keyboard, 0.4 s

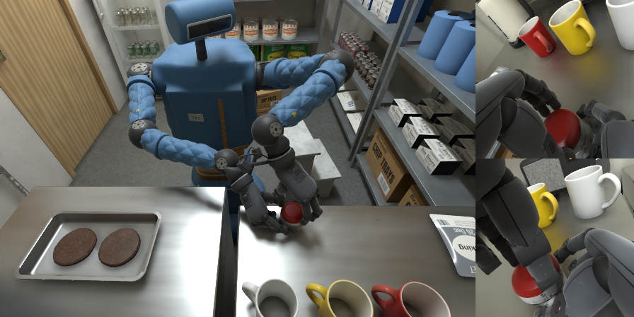R 102 578 353, 82 57 -6, -12 7 -99, 36, tips 17 11 124, 27 81 125, 6 45 63, -14 43 56. L 116 536 352, -1 100 0, -74 0 67, 54, tips 17 -11 124, 27 -81 125, 6 -83 125, -13 -40 67. Camera 600, -3 70 71, 100 5 0

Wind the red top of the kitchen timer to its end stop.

R> x15 L> x16 thumb 1 -2 -1 index 0 4 -1 middle 0 2 -1 ring 0 0 -3
